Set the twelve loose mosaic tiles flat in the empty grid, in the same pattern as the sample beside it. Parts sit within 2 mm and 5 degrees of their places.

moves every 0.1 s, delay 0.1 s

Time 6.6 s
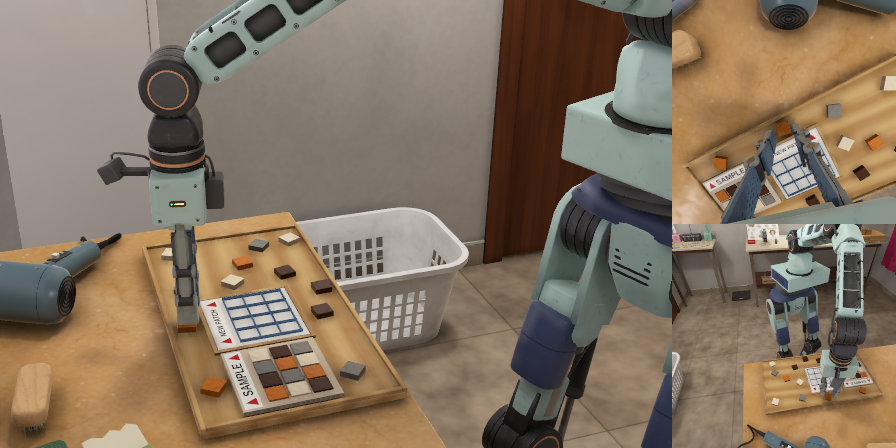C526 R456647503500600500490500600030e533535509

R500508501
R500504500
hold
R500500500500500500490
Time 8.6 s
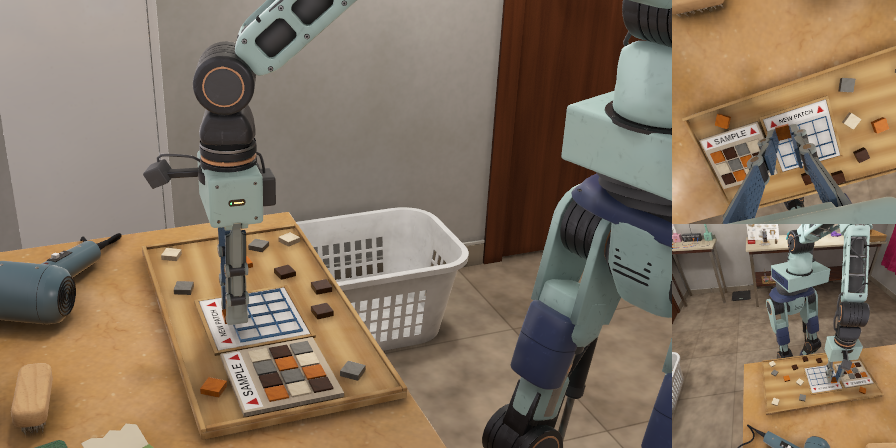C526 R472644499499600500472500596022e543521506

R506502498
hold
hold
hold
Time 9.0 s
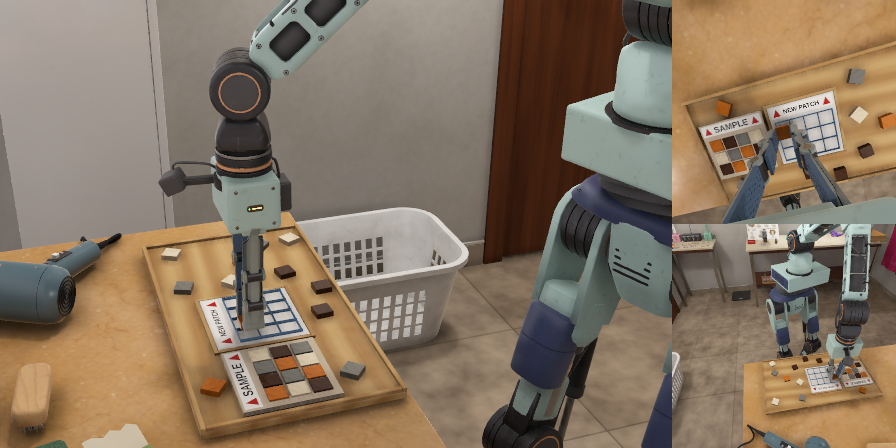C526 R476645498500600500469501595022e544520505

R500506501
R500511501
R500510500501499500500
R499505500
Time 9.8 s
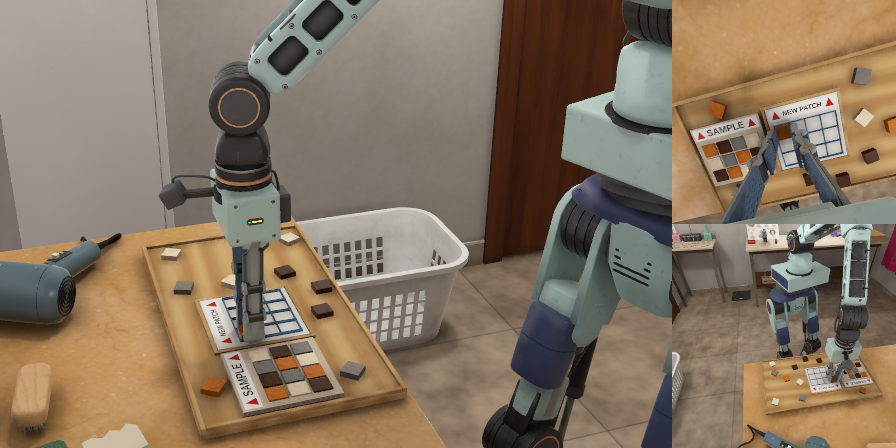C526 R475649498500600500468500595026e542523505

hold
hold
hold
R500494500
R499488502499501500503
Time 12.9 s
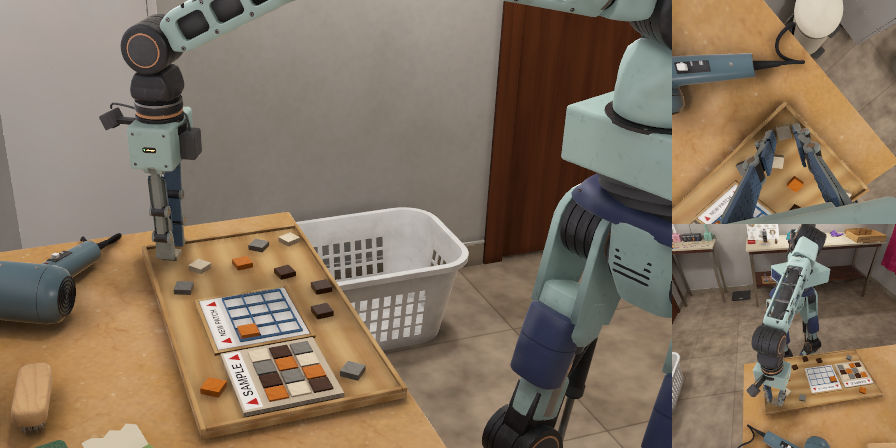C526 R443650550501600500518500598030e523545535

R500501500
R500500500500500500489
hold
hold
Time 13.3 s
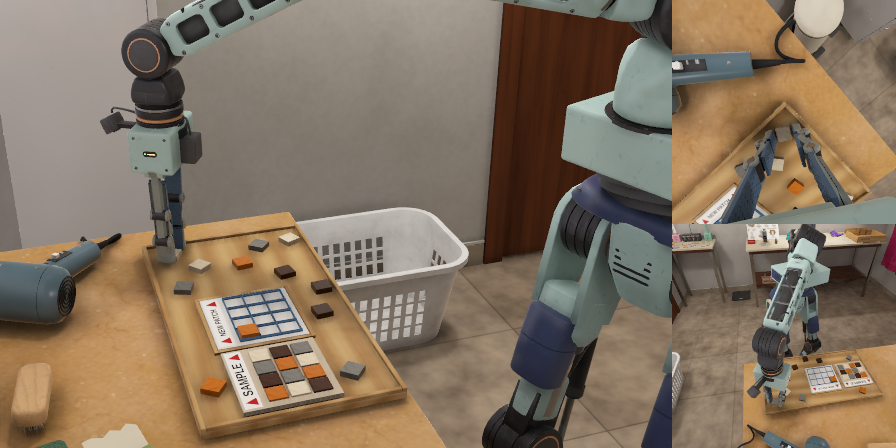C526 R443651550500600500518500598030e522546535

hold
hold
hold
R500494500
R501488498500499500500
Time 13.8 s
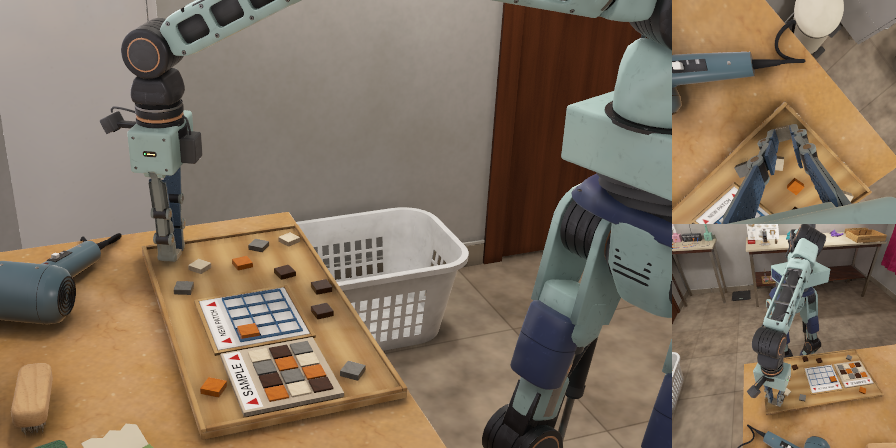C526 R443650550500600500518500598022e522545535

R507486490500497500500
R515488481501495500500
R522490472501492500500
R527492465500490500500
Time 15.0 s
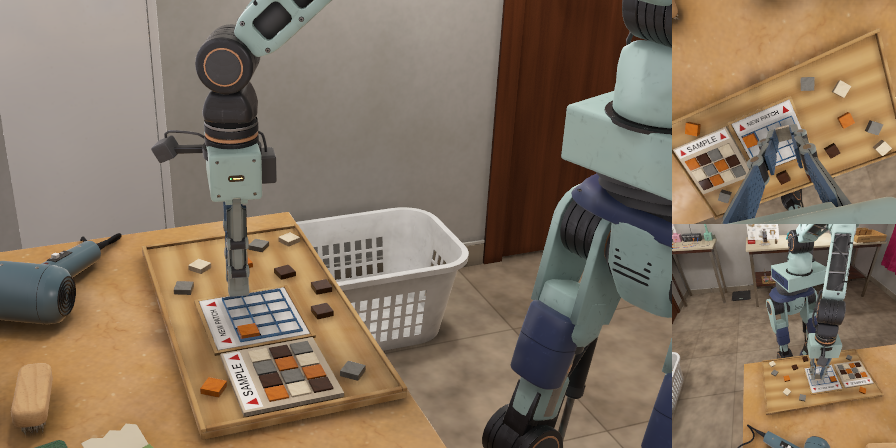C526 R472644512500600500480500598022e541519511

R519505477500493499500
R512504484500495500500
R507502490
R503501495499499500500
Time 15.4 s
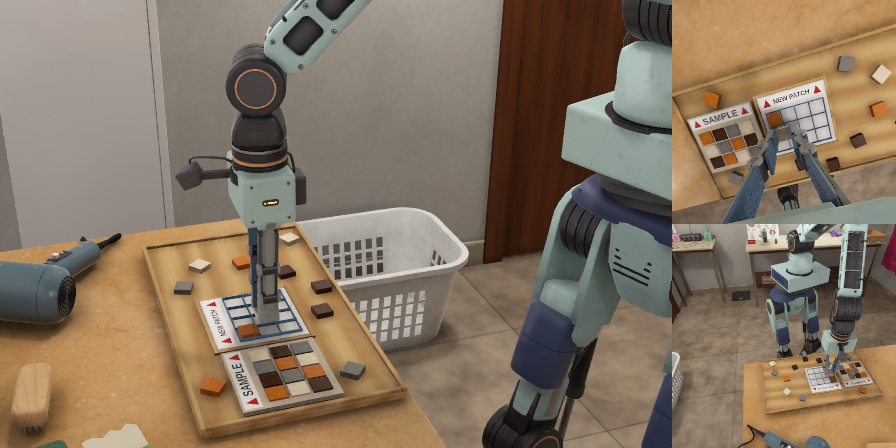C526 R480646501500600501470499595022e546517506

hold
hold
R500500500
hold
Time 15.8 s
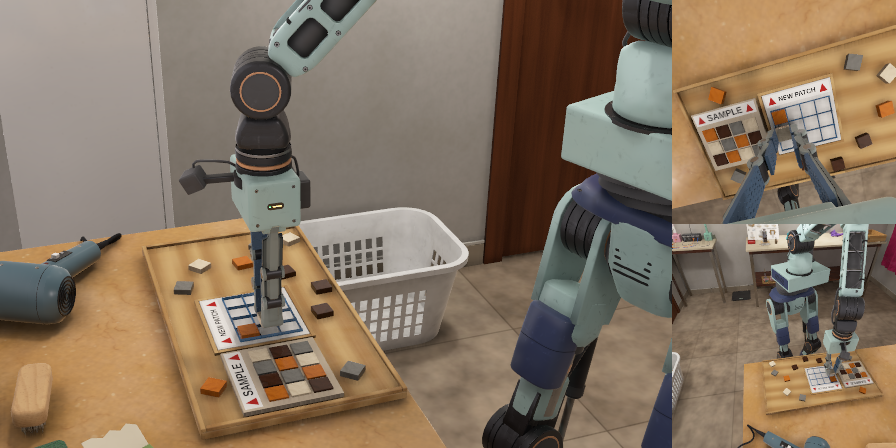C526 R481646500500600500469500595022e546516506

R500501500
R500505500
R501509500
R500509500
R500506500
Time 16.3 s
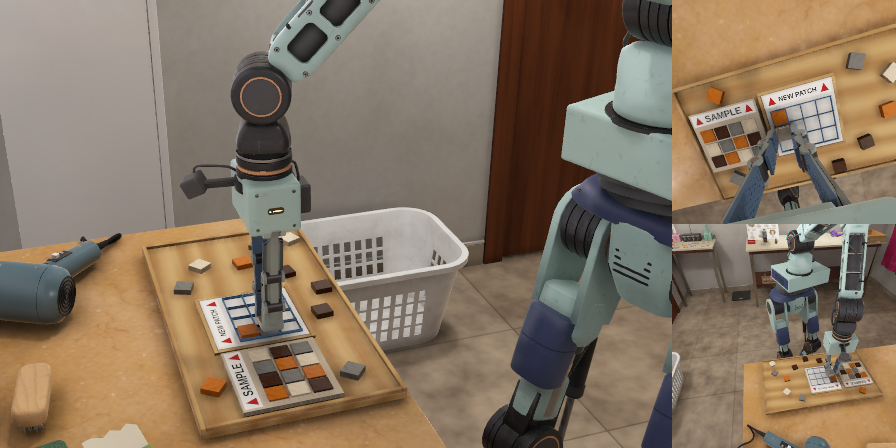C526 R481648500500600500469500595022e545517506

hold
R500501500501500500510
R500500500501500500505
R501500500500500500500
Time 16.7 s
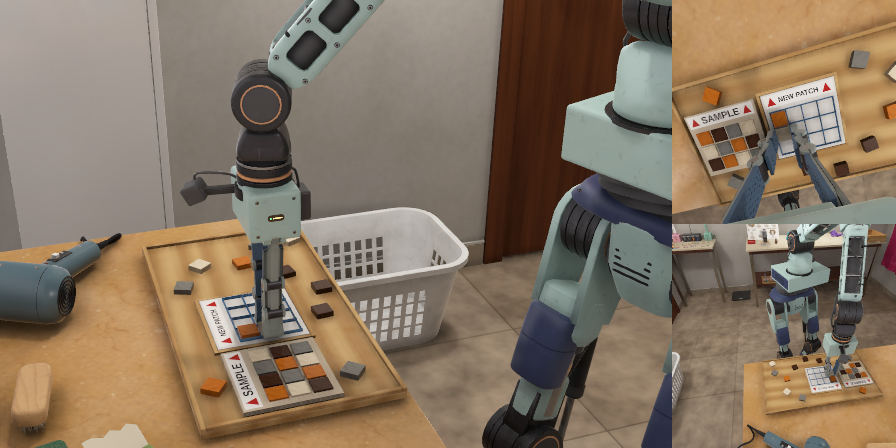C526 R481649500500600500469500595024e545519506

hold
R500500500
hold
hold
hold
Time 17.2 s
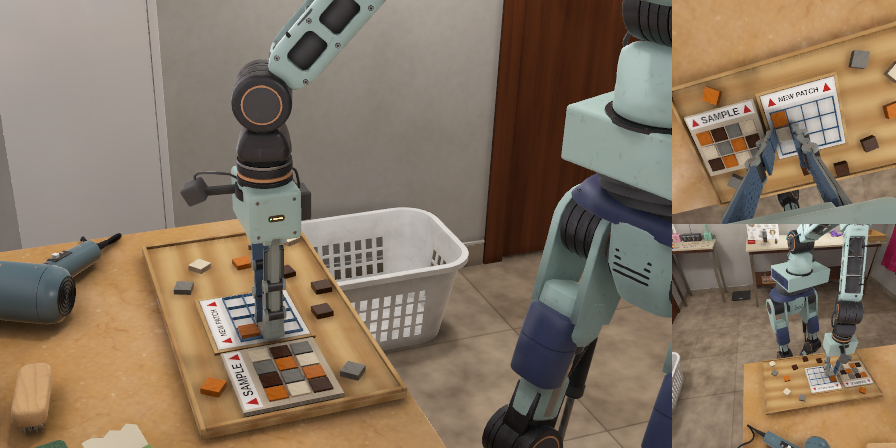C526 R481650500500600500469500595028e545519505

R500494500
R502488501500500500503
R510487507500498500500
R520491515500497500500
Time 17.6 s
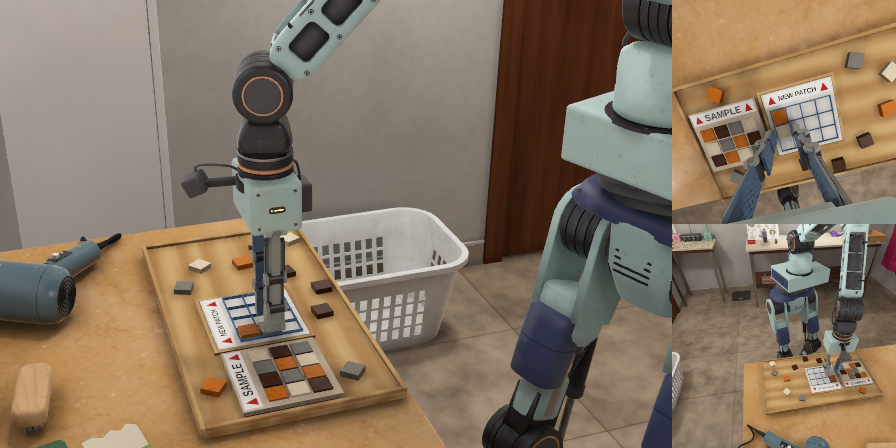C526 R482646501500600500468500595031e546517506

R528496520500496500500e512481508
R531500522500495500500
R525502518500496499500
R518504514500497499500
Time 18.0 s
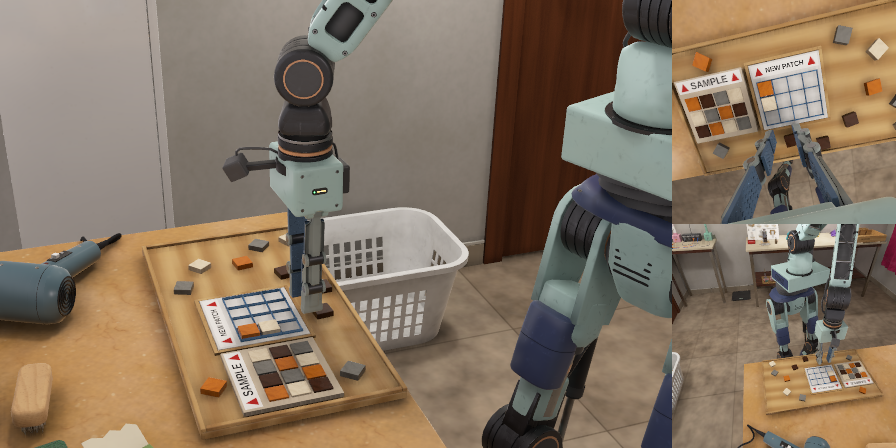C526 R494645509500600500462500593031e551508510

R509504507
R505503504
hold
hold
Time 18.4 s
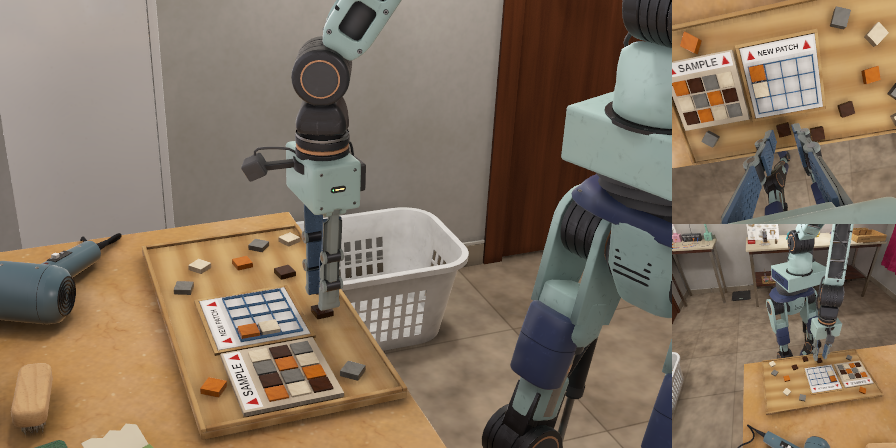C526 R498646512500600500461500592031e551506512

hold
R500506500
R500511500
R500511499
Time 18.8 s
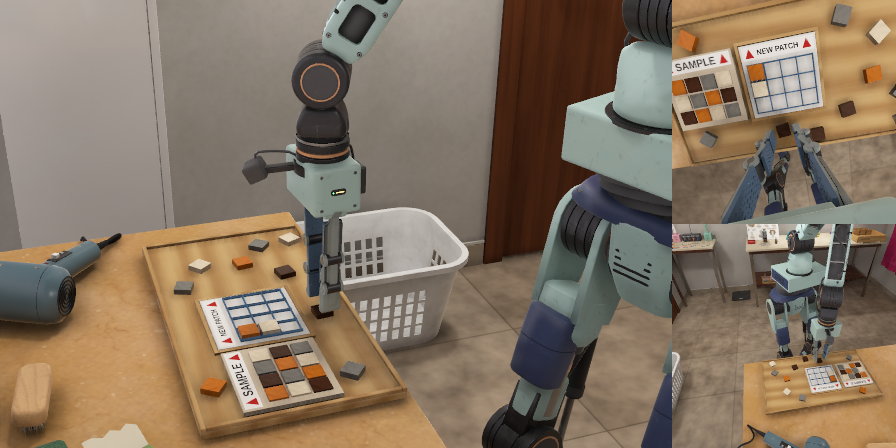C526 R498648512500600500461500592031e551507512

R500507499
R500503500
hold
hold
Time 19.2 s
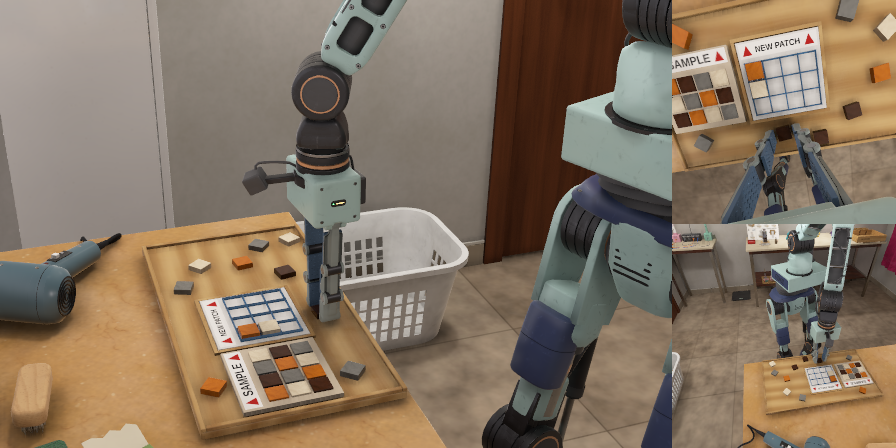C526 R498651512500600500461500592031e549509512

R500500500500500500489
hold
hold
hold
hold
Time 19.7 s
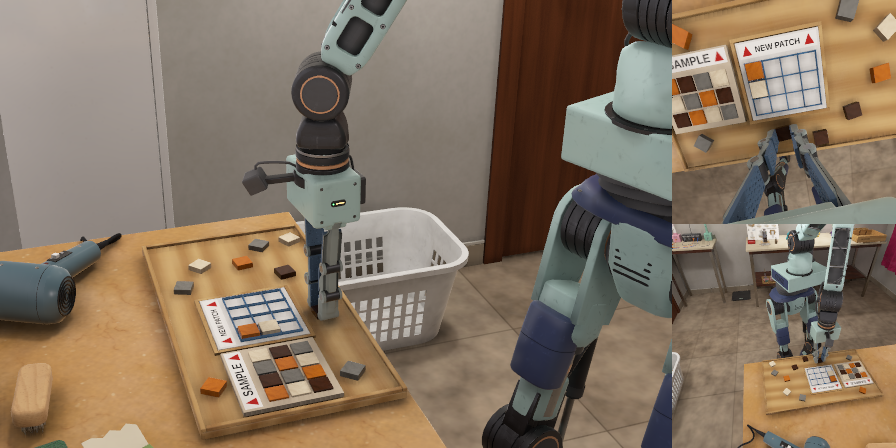C526 R498651512500600500461500592022e549509512

hold
R500494500
R499488499
R494485494501501500500
R487487488501503500500
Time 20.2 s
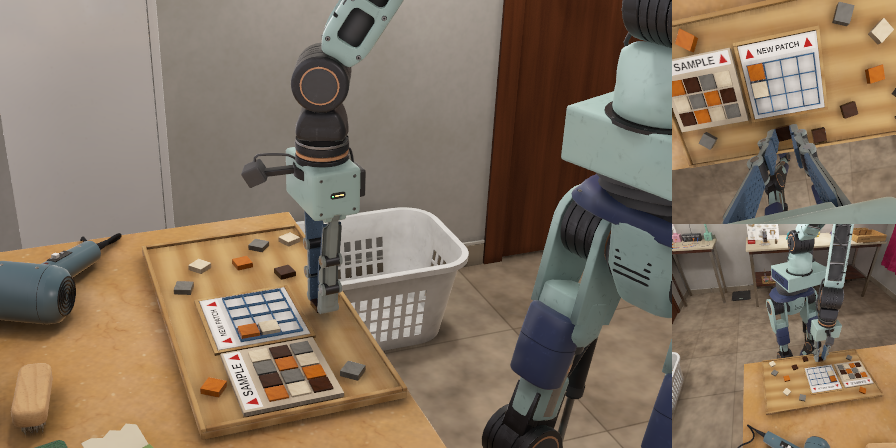C526 R497647512500600500461500592022e550507512

R482493483500504500500
R481499482500505500500
R485503485500504500500
R489504489500503500500
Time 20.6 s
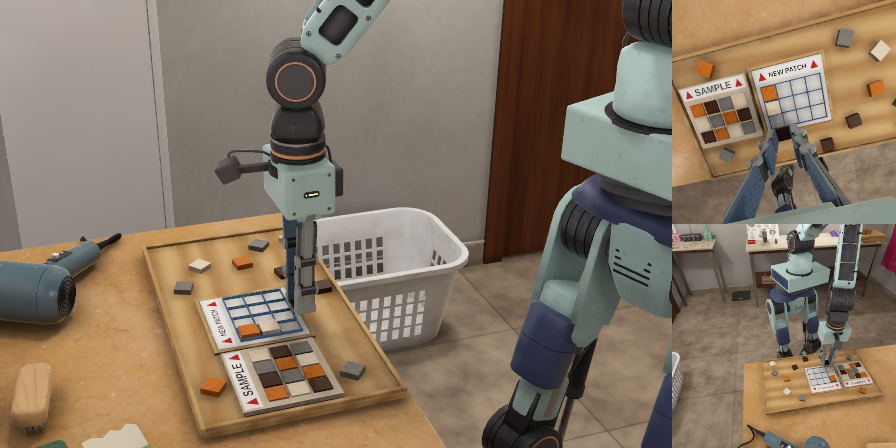C526 R490645505500600501467500594022e550510508

R494503494
R497501497
R499500499499500501500
hold
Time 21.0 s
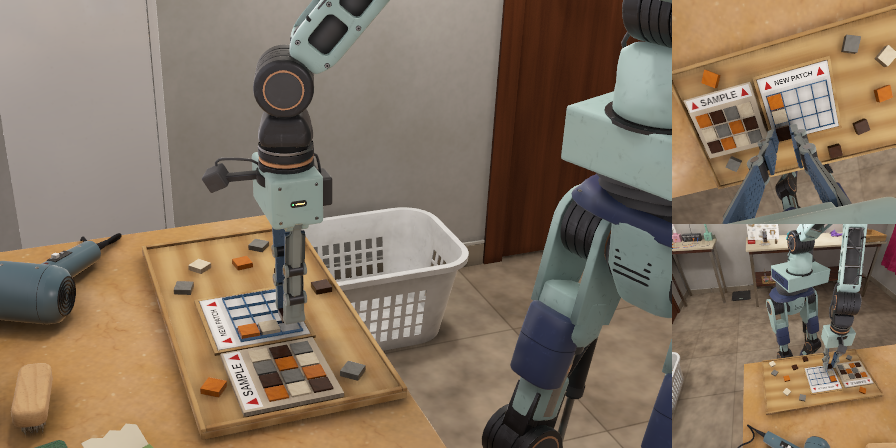C526 R487646502500600501468500595022e549513506

hold
hold
R500505500
R500510500
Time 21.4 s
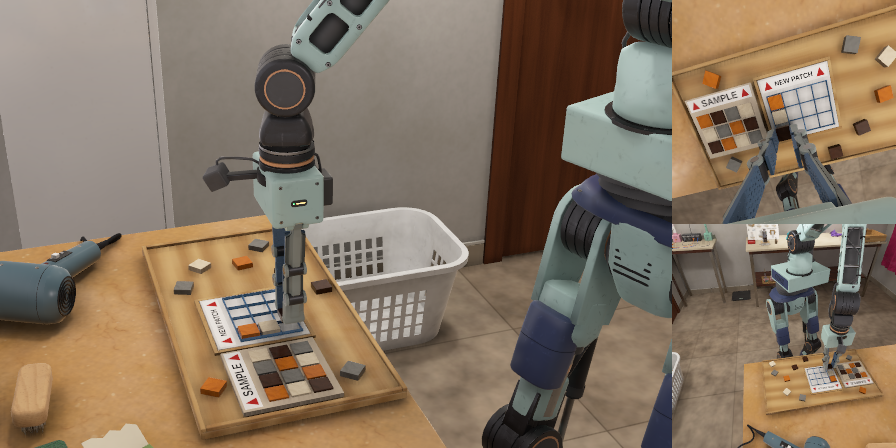C526 R487646502500600500469500595022e549513507

R500510500
R500506500
hold
R500500500500500500505
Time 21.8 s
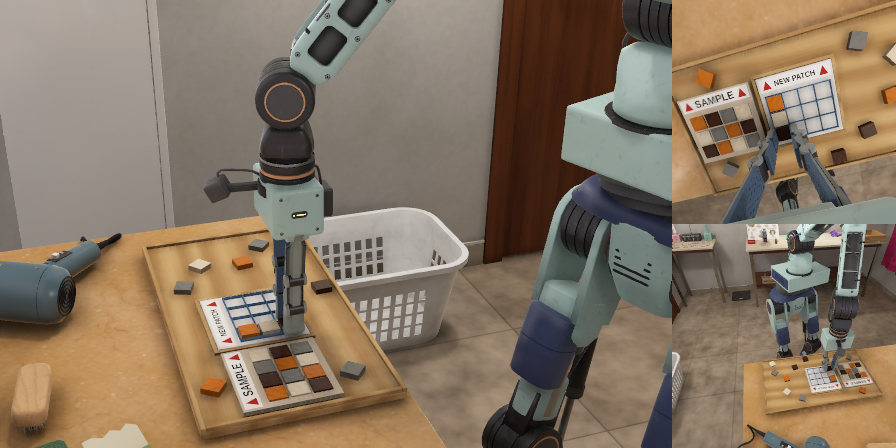C526 R487649502500600500468500595022e547515506

R500500500
hold
hold
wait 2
R500494500
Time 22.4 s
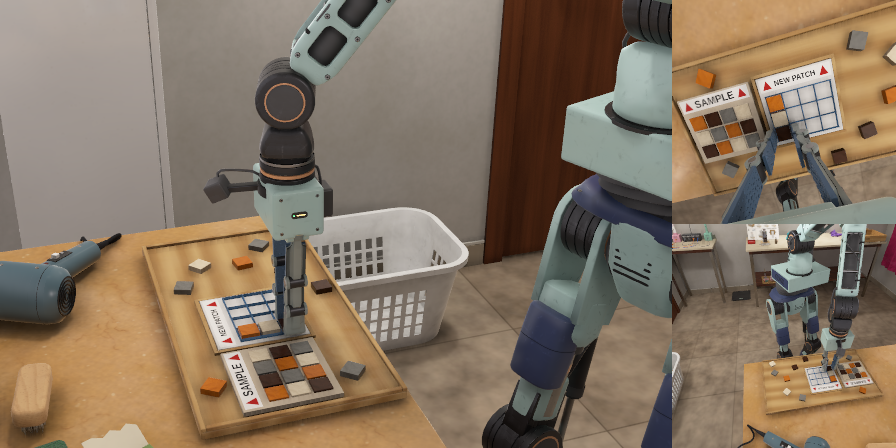C526 R487649502500600500468500595028e547515506

R500488502500500500503
R500488512500498500500
R499493523500495500500
R497495534500493500500
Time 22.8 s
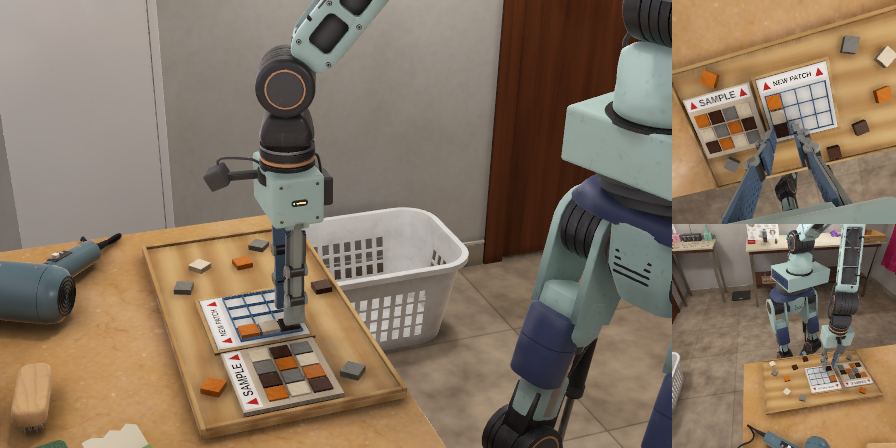C526 R487646504500600500467500594031e548512508

R497494541500491499500
R497495546500490499500e493493524
R497497547500490500500
R497499547501490500500
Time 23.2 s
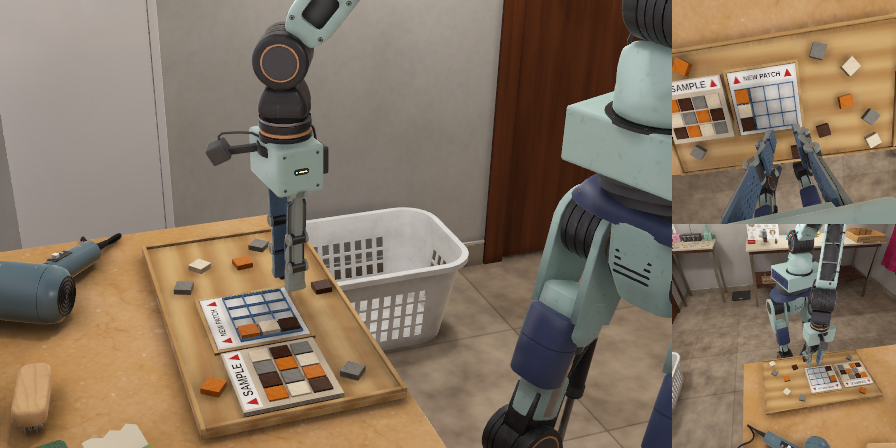C526 R486643521500600500455500590031e546509518

R497500548501490500500
R496502548500490500500
R497503548500490500500
R497504543500491500500
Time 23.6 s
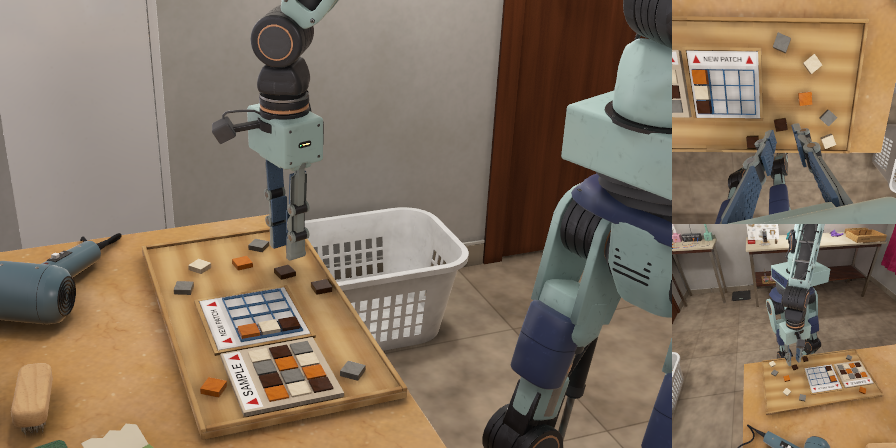C526 R485643542500600500442500582031e542508530

R497505538501492500500
R498505529501495500500
R499504519500496500500
R499503511
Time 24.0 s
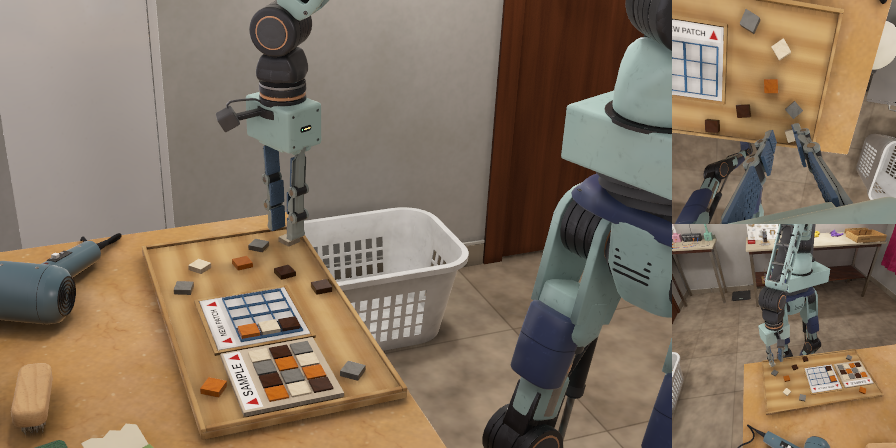C526 R484645558500600500433500575031e539509541

R500501505
R500500501
hold
hold
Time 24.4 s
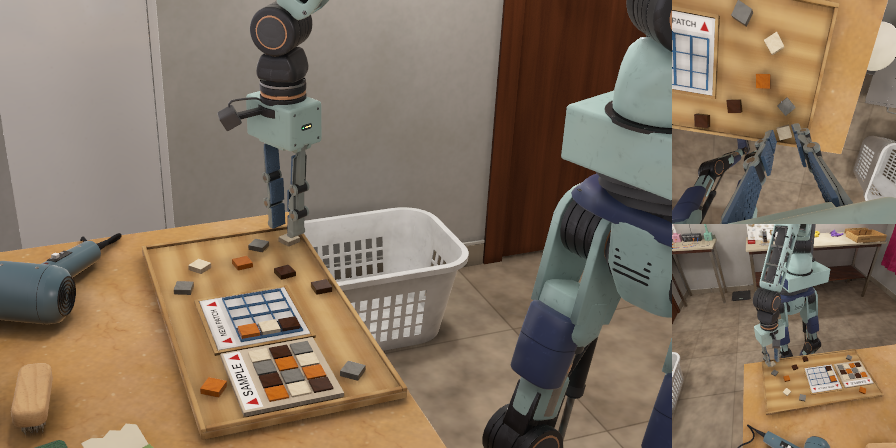C526 R484646561500600500432500573031e539510543

R500506500
R500511500
R500511500
R500507500
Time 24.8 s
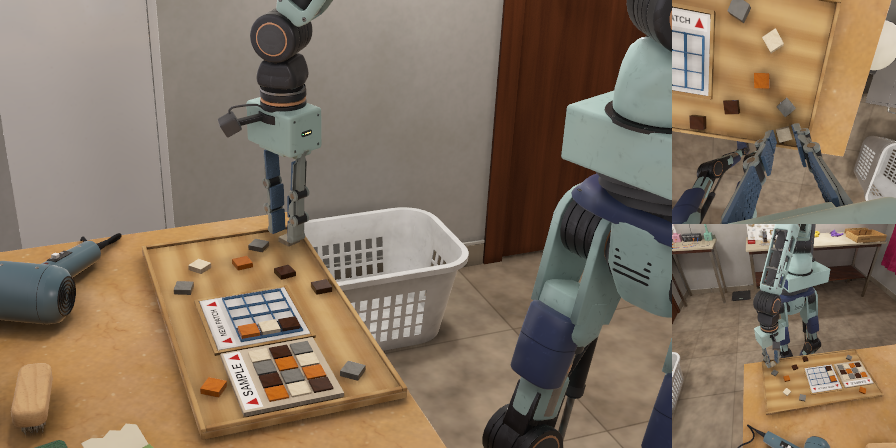C526 R484649561500600500432500573031e537511543

R500504500
hold
hold
R501500500500500500489
hold
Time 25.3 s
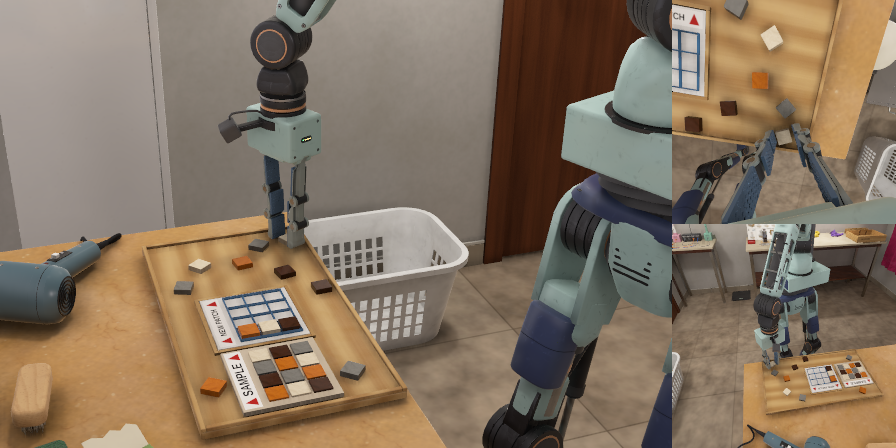C526 R484651561500600500432500573031e536512544

hold
hold
hold
hold
R500493500
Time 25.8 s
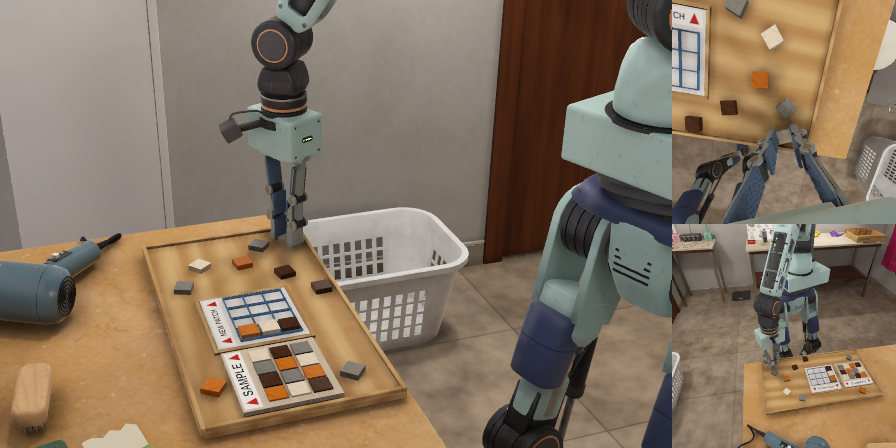C526 R484651561500600500432500573022e537512544

R499487498
R496485489500502500500
R493488479500506500500
R489490468500509500500
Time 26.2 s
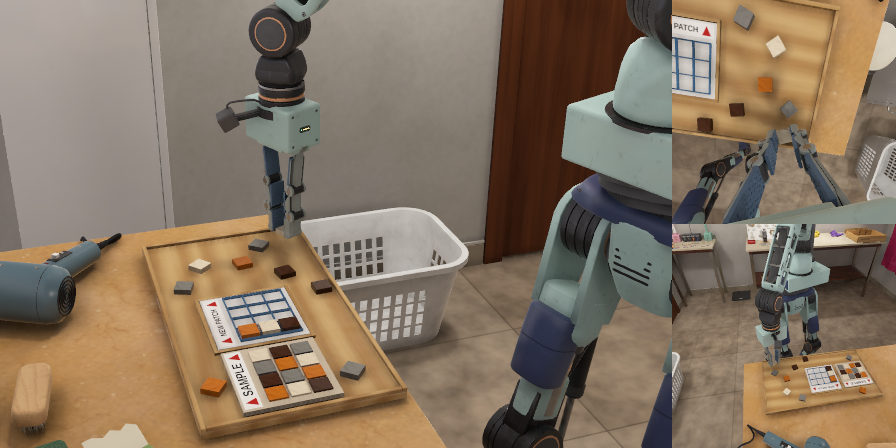C526 R483646558500600500434500575022e538510542

R486493462500511500500
R485496457500511500500
R485498457500512500500
R485501456500512500500
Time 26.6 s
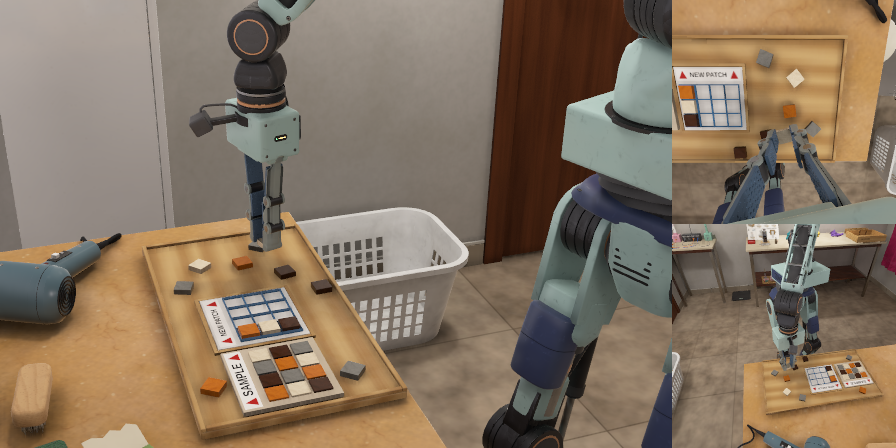C526 R477643541500600500447500585022e539511532

R485503456500512500500e499515470
R486505460500511500500
R488505465500509501500
R490505473499507501500
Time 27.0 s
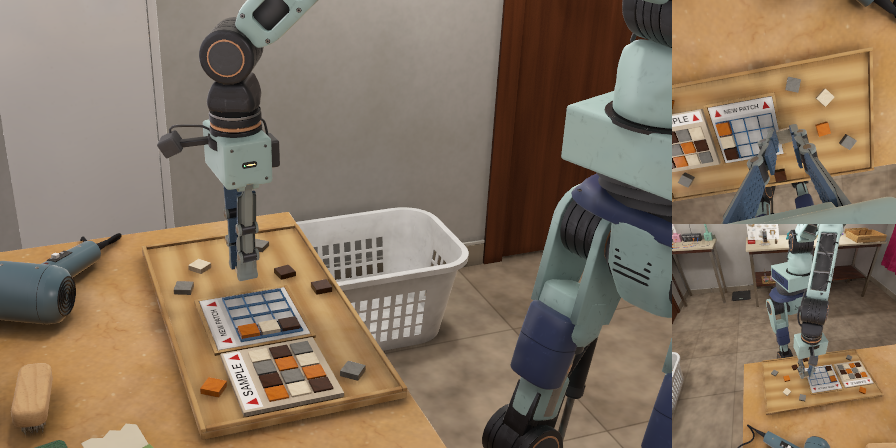C526 R470644523501600501462500593022e538518519

R493505482499505500500
R496503490500503500500
R499502495
hold
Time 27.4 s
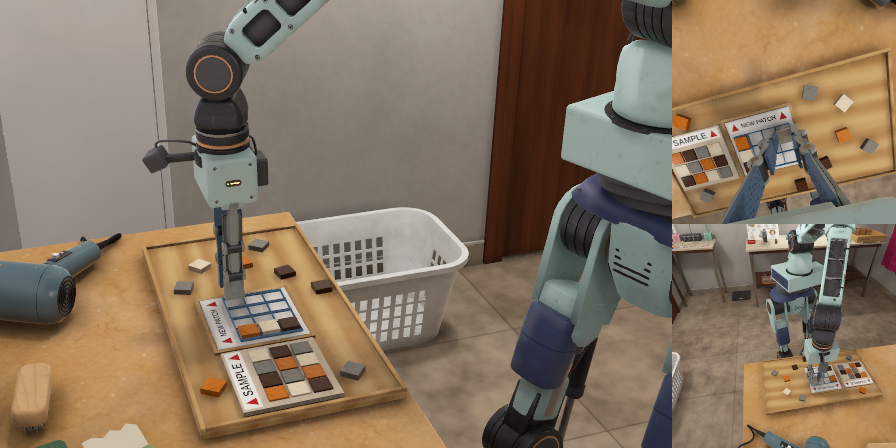C526 R468646516500600501468500595022e537522515

R500500500
hold
hold
R500505500
R500509501
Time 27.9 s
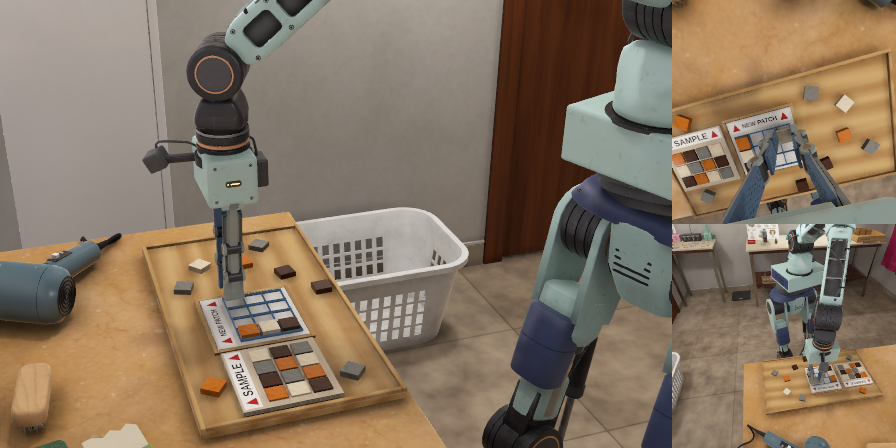C526 R468646516500600500468500595022e538522514

R501509501
R501505500
R500502500
R499501500500500500505
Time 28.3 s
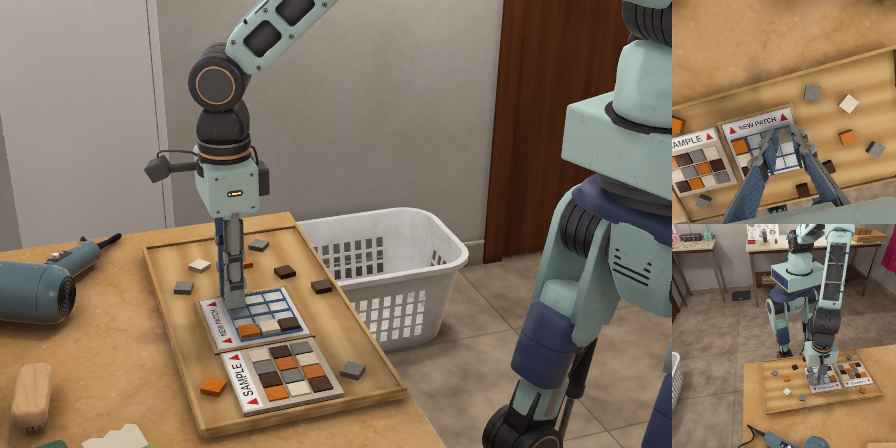C526 R468649516500600501468500595022e537524514

hold
R500500500
hold
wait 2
R500494500
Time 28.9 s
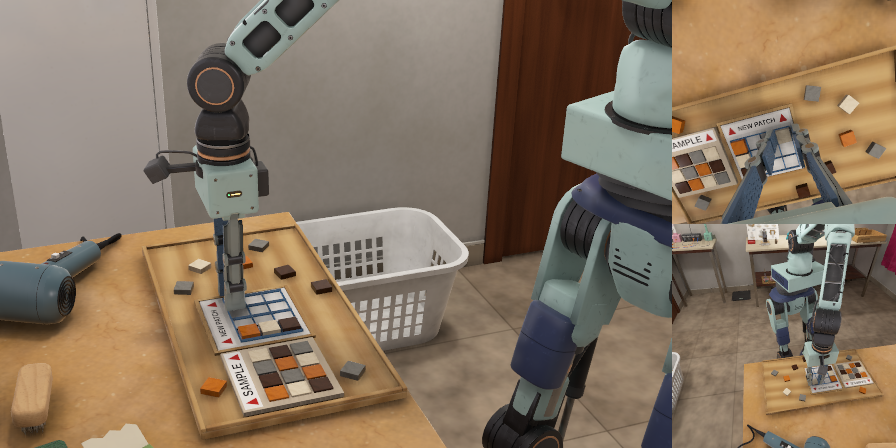C526 R468649516500600500468500595028e536524514

R501488501500500500503
R507487508500498500500
R514491517500496500500
R520494526500494500500
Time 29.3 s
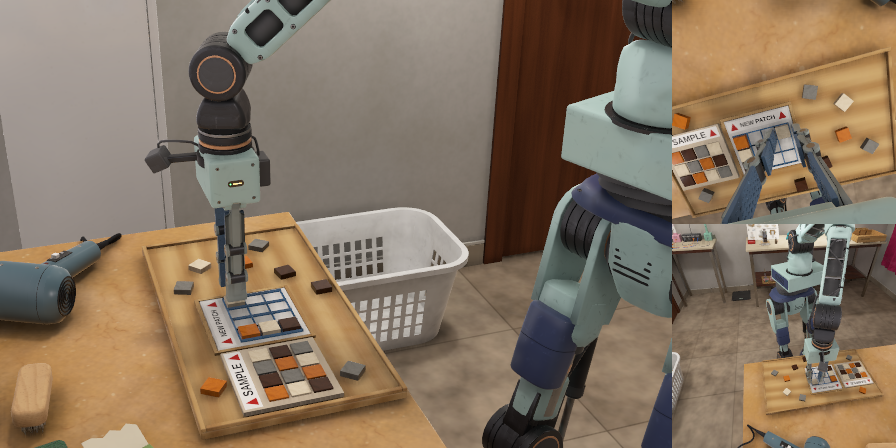C526 R469646517500600500467500594031e538521515

R523496531500492500500
R523500531500492500500
R522503529500493499500
R517505521500494499500
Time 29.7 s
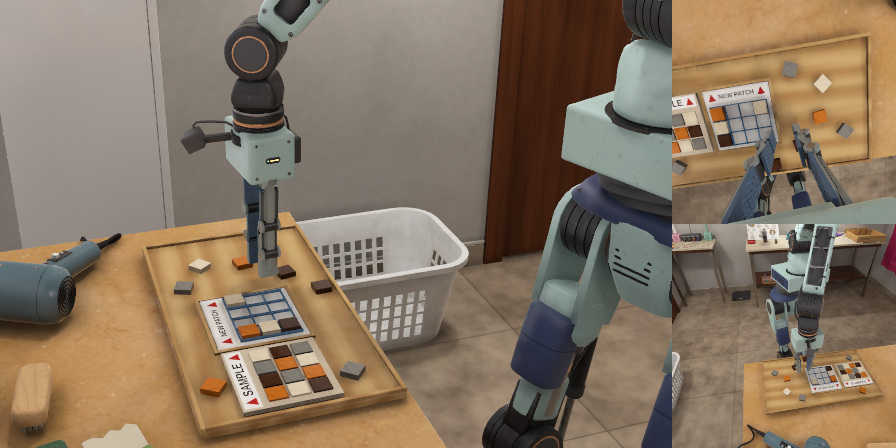C526 R479644530499600500457500590031e541512523

R511505515500496500500
R506504509
R503502504
R501501500501499499500
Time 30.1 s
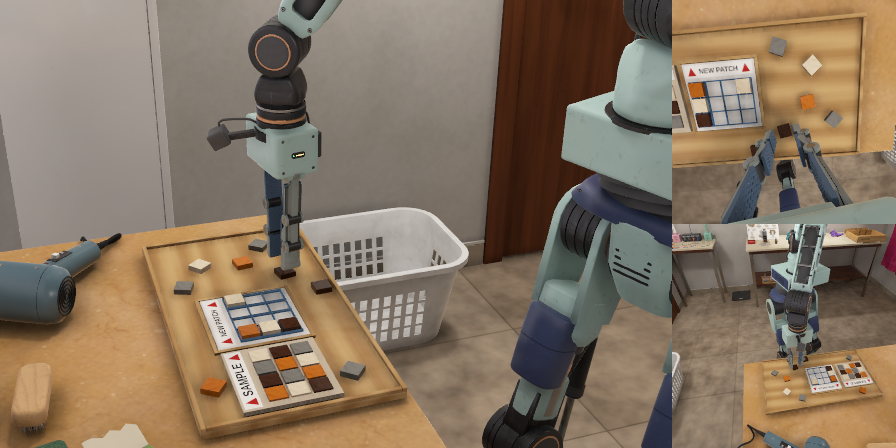C526 R484646537499600500452500588031e541509528

R500500500
R500500500500500500500
hold
hold
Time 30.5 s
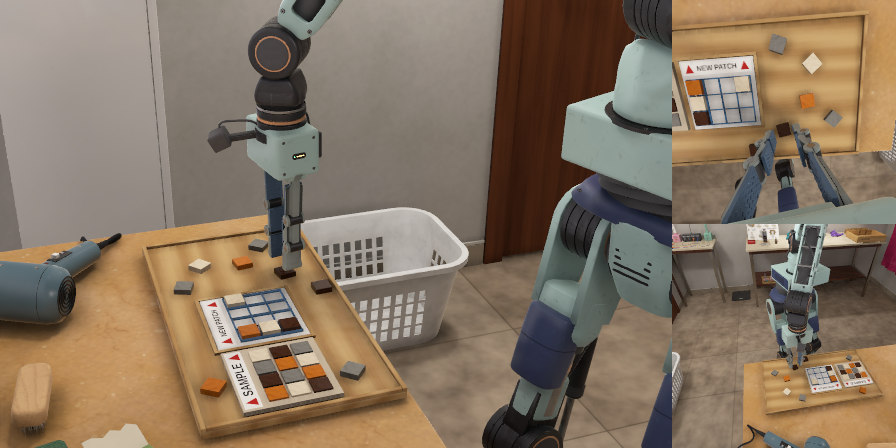C526 R484646537500600500451500587031e541510527

R500506499
R500511500
R500511500
R500507500
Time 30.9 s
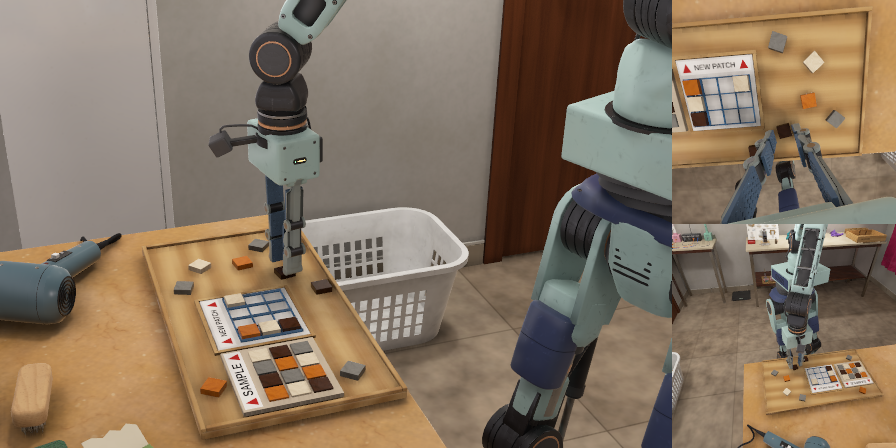C526 R484649537500600500451500587031e540511527

hold
R500501501
R500500501500500500489
R500500500
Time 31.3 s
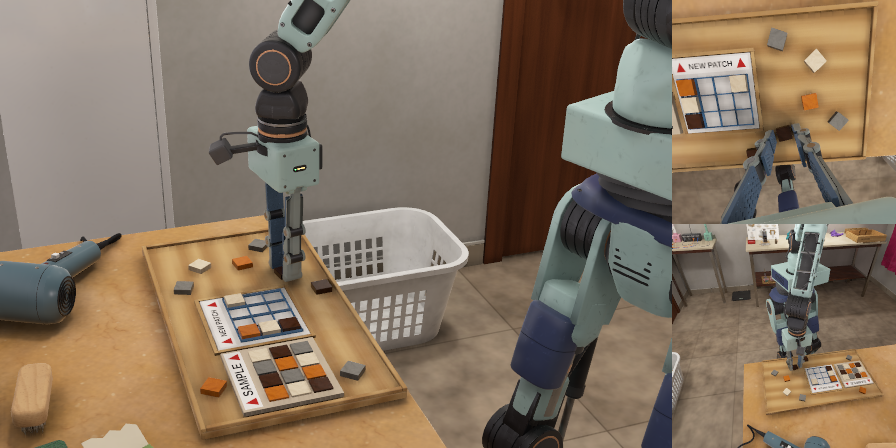C526 R484650537500600500451500587031e539512528

hold
hold
hold
hold
R500494500e503497496
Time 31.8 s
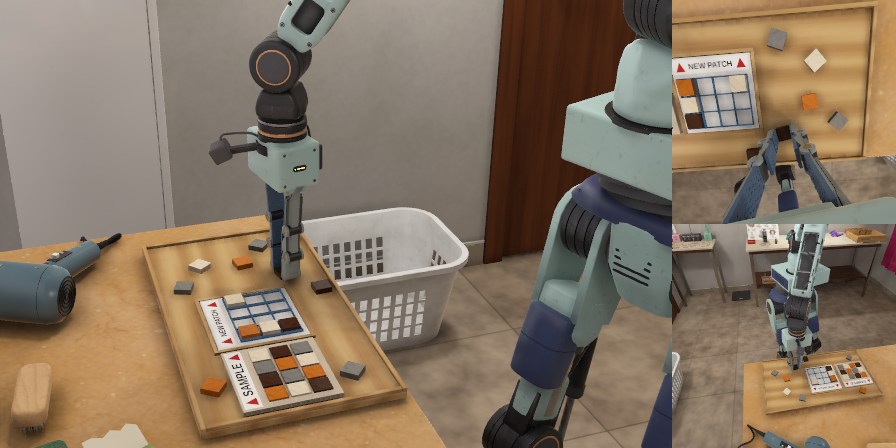C526 R484650537500600500451500587022e539512527

R499488498500501500500
R495484488500503500500
R489485477500506500500
R484492467500509499500
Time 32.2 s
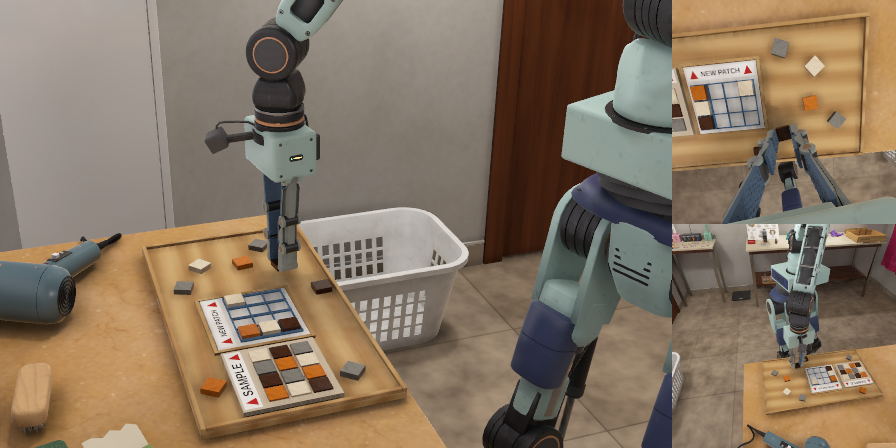C526 R483645534500600500454500589022e541510525

R483499464500510499500
R486504470500509500500
R491505479500506501500
R495504489500503501500
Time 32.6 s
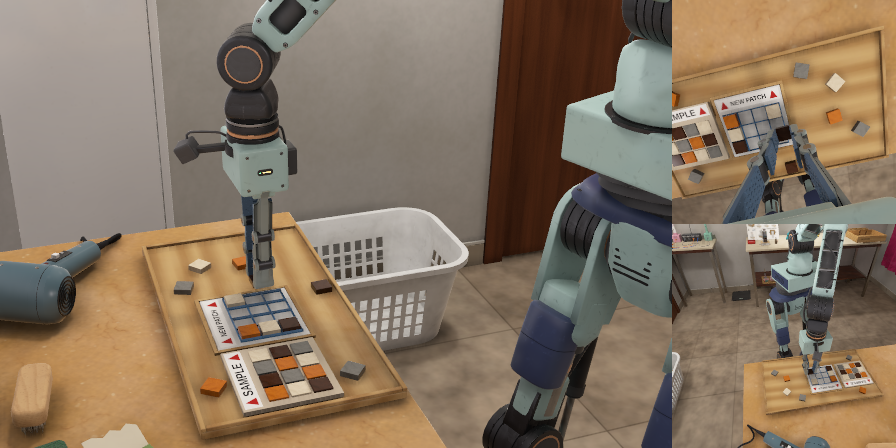C526 R477645520501600501466500594022e541515517

R497502495
R499500498499501500500
hold
R500500500
